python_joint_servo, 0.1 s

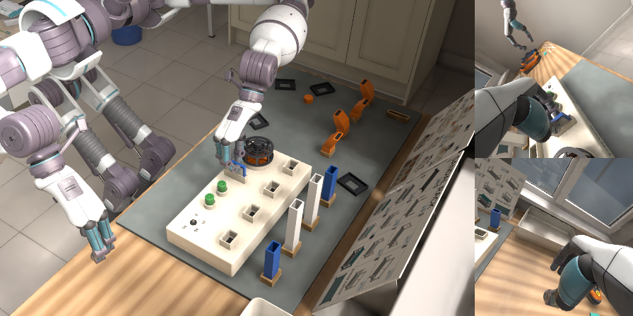R joints 143 92 -88 107 -103 77 -151, 640 -623 236, 0 0 -100, 97 -26 0, 45, tips 22 26 153, 30 90 155, 6 91 155. L joints 133 23 -94 101 97 -48 -19, 690 -179 130, 19 -4 -98, 5 100 -3, 2, tips 22 -47 152, 34 -70 154, 10 -69 154. Torso joints 291. Base. Camera 1240 -1025 1077, -40 62 -68, 83 55 1
right.servo_j([2.491, 1.609, -1.533, 1.866, -1.801, 1.336, -2.628])
right.gripper.move(0.045)
right.move_thumb(0.022, 0.026, 0.153)
right.move_index(0.030, 0.090, 0.155)
right.move_middle(0.006, 0.091, 0.155)
left.servo_j([2.318, 0.406, -1.639, 1.771, 1.696, -0.831, -0.328])
left.gripper.move(0.002)
left.move_thumb(0.022, -0.047, 0.152)
left.move_index(0.034, -0.070, 0.154)
left.move_middle(0.010, -0.069, 0.154)
torso.move(0.291)
base.move(0.000, 0.000, 0.000)

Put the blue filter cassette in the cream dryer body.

right.servo_j([2.492, 1.608, -1.531, 1.864, -1.799, 1.338, -2.629])
right.move_thumb(0.021, 0.026, 0.153)
right.move_index(0.030, 0.090, 0.154)
left.servo_j([2.310, 0.404, -1.660, 1.772, 1.687, -0.813, -0.327])
left.gripper.move(0.000)
left.move_thumb(0.025, -0.068, 0.144)
left.move_index(0.032, -0.060, 0.150)
left.move_middle(0.008, -0.058, 0.149)
torso.move(0.290)
